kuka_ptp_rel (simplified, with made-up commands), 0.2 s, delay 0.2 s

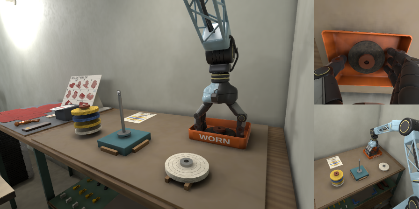R joints 26 49 21 79 -19 56 -90, 831 -184 37, 0 0 -100, 2 100 0, 120, tips 0 -71 177, 30 66 179, 0 73 180, -30 66 179. Torso joints 479. Base. Camera 230 -311 278, 81 54 -22, 54 -84 -7

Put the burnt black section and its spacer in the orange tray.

PTP_REL {A1 -0.01, A2 -0.36, A3 0.11, A4 -0.26, A5 0.15, A6 0.61, A7 -0.08}
GRIP(121.5)
SET_index({index_x 0.0, index_y -1.5, index_z 0.3})
SET_middle({middle_x 0.0, middle_y -1.5, middle_z 0.0})
SET_ring({ring_x 0.0, ring_y -1.3, ring_z 0.3})
